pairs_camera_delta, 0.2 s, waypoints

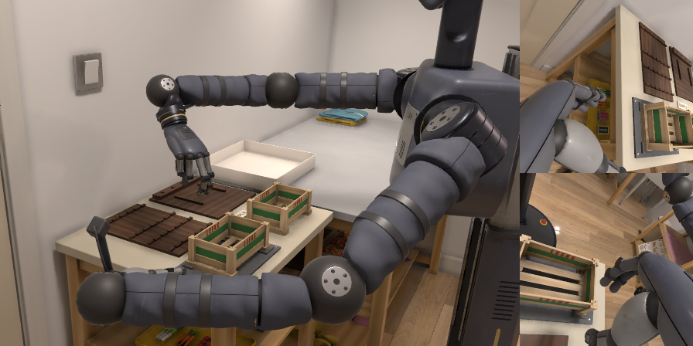R -148 26 1174, -5 94 33, 65 28 -71, 56, tips 15 11 125, 24 82 125, 6 82 125, -10 40 66, -22 39 59. L -185 187 929, 57 1 82, 79 -29 -55, 96, tips 15 12 123, 21 -106 124, 4 -106 125, -13 -107 122, -28 -104 102. Camera 609, 4 -94 -34

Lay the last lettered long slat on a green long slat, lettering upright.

done
